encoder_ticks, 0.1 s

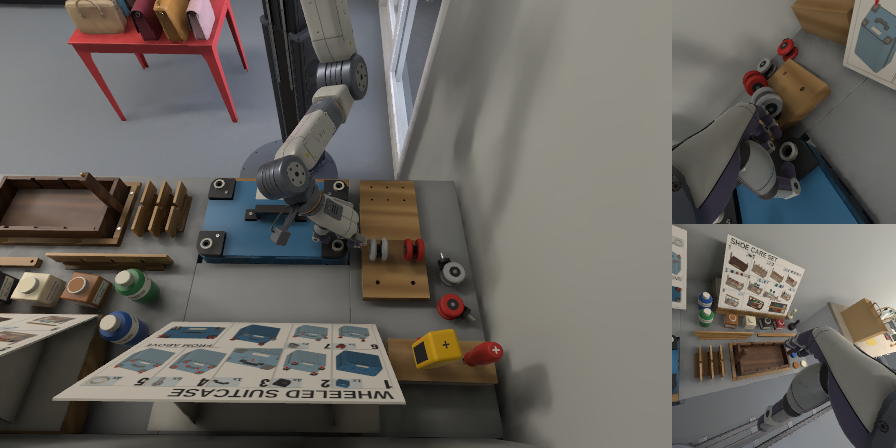R joints 114 10 -87 110 -102 95 -81, 446 68 466, 0 0 -100, 100 0 0, 96, tips 15 -12 123, 21 106 124, 4 106 125, -13 107 122, -28 104 102. L joints 0 22 19 91 -17 -103 94, 355 566 43, 0 1 -100, 48 -88 -1, 23, tips 16 -20 106, 16 -73 108, 6 -44 74, -10 -40 66, -21 -39 60. Torso joints 820. Base. Camera 618 762 723, -38 -30 -87, -63 78 1
3344,2164,1061,3296,889,3130,1121,96,15,-12,123,21,106,124,4,106,125,-13,107,122,-28,104,102,2050,2304,2268,3084,1858,875,3112,23,16,-20,106,16,-73,108,6,-44,74,-10,-40,66,-21,-39,60,820,0,0,2048

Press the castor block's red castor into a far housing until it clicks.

3344,2164,1061,3296,889,3130,1121,96,15,-12,123,21,106,124,4,106,125,-13,107,122,-28,104,102,2050,2321,2287,3137,1867,823,3078,23,16,-20,107,16,-74,107,6,-44,74,-10,-40,66,-21,-40,60,820,0,0,2048
